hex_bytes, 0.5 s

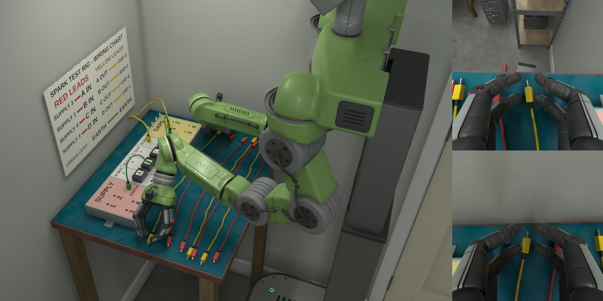R -2 1062 1403, 24 75 62, 93 0 -36, 18, tips 18 -17 147, 18 17 147, -18 17 147, -18 -17 146. L -197 1063 894, -23 77 -60, -93 0 36, 19, tips 18 18 146, 18 -17 147, -18 -17 146, -18 17 147. Base. Camera 1092, 1 64 77, 100 -2 0

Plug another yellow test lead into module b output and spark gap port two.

7DA8038047F69877F7DAF8008008008008008008008008008008008007DA7FF8017F99CD7FBD99800800800800800800800800800800800800800800800
